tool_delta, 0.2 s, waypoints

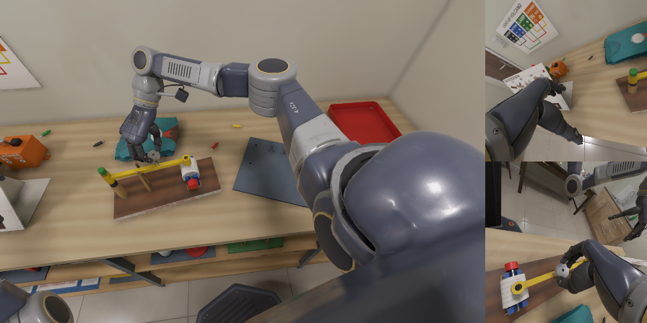R -257 480 387, -1 100 -1, -46 -1 -89, 25, tips 15 26 125, 24 67 126, 6 65 125, -10 43 56, -22 42 51. L -525 416 214, 0 100 0, 57 0 -82, 96, tips 15 12 123, 21 -106 124, 4 -106 125, -13 -107 122, -28 -104 102. Base. Camera 675, 0 80 60, 100 0 0

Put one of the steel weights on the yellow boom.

R500500505500500500485t501512498i499494499m500494498r500500500l501500500 L500500500 B500500500
